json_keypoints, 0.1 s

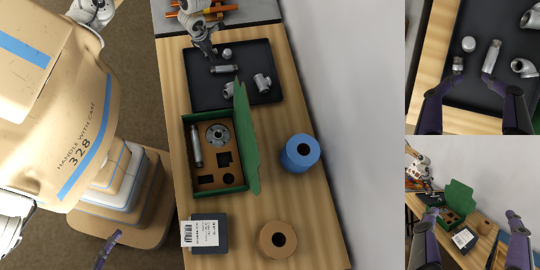R 306 -265 348, 56 82 -7, 80 -52 29, 126, tips 0 -74 146, 0 74 147. L 300 466 68, 24 15 -96, 67 -74 5, 36, tips 0 27 146, 0 -26 146. Base. Camera 446 -231 1181, -8 33 -94, 97 26 1
{"right": {"points": [238.4, -363.4, 356.6, 247.6, -226.5, 326.7, 364.5, -303.0, 369.4], "thumb": [0.0, -74.4, 146.1], "index": [0.0, 73.6, 146.7]}, "left": {"points": [270.8, 448.6, 183.1, 318.6, 445.6, 69.6, 281.1, 487.4, 66.6], "thumb": [0.0, 26.6, 146.2], "index": [0.0, -26.2, 146.3]}, "base": [0.0, 0.0, 0.000]}

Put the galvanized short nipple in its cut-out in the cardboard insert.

{"right": {"points": [238.2, -363.1, 356.6, 247.5, -226.1, 326.8, 364.3, -302.7, 369.7]}, "left": {"points": [264.6, 474.4, 178.0, 311.2, 472.5, 63.9, 279.0, 518.7, 63.8], "thumb": [0.0, 26.1, 146.2], "index": [0.0, -26.3, 146.3]}, "base": [0.2, 0.1, 0.000]}
